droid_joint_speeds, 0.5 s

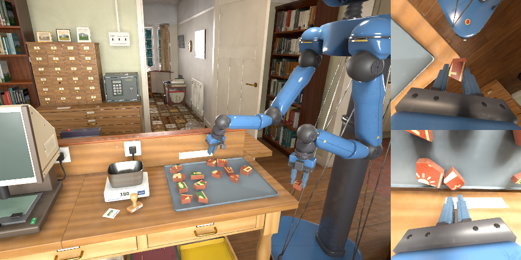R joints -23 30 68 -25 -95 81, 615 -95 82, 20 -37 -91, 88 48 0, 12. L joints 10 -25 138 0 -113 40, 267 249 96, 0 0 -100, -77 64 0, 34. Torso joints 691. Base. Camera 716 1112 642, -1 -94 -34, -100 1 0

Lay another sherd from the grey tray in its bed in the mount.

[-0.01, 0.01, -0.19, 0.00, 0.16, 0.09, 0.88, 0.00, 0.00, 0.00, 0.00, 0.00, 0.00, 0.74, 0.000, 0.000, 0.000, 0.000]
